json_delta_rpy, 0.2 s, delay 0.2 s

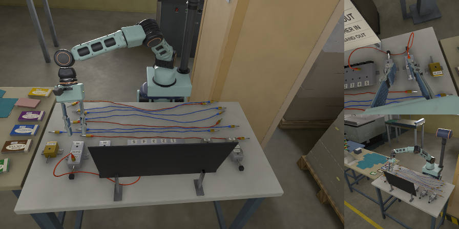R 536 -407 1102, 51 8 -85, 8 -100 -5, 40. Base. Camera 1202 -153 1809, -72 14 -68, 11 99 9

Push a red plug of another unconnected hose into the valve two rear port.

{"arm": {"position": {"x": -4.2, "y": 44.8, "z": 3.7}, "rotation": {"roll": 2.5, "pitch": 3.4, "yaw": -3.9}}}
